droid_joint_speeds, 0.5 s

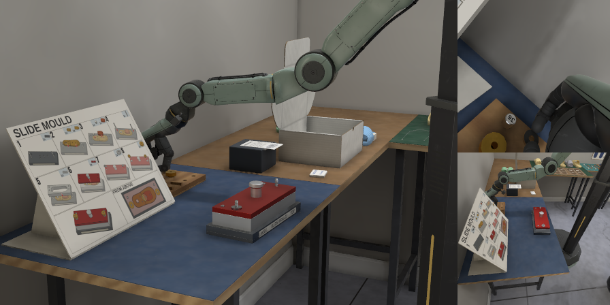R joints -46 35 49 -1 -46 2, 567 535 39, 0 1 -100, 71 71 1, 7, tips 22 36 129, 24 72 131, 8 53 78, -14 50 70. Torso joints 760. Base. Camera -1151 1148 545, 87 -43 -24, -45 -89 0

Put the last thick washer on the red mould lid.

[-0.07, -0.49, 0.89, 0.00, -0.41, -0.02, 1.00, 0.000, 0.000, 0.000, 0.000, 0.000, 0.000, 0.000, 0.000, 0.000, 0.000, 0.000, 0.000, 0.000, 0.000, 0.000, 0.000]
